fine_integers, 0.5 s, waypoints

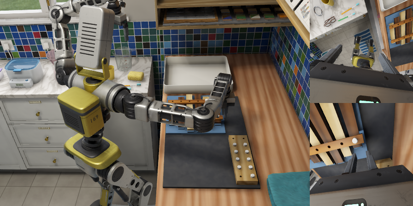R 424 -445 96, 1 0 -100, 57 -82 0, 28. L 322 111 427, 0 0 -100, 0 -100 0, 110. Base. Camera -727 -1005 1132, 61 52 -60, 62 -78 -6
42406,-44496,9558,-30004,-9305,-122,2803,32238,11130,42710,31410,-3,-23,11000,0,0,0

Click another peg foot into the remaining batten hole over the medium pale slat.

33105,-56730,8320,-30003,-9302,-44,2803,32238,11137,42703,31416,-4,-12,11000,-5,-2,0
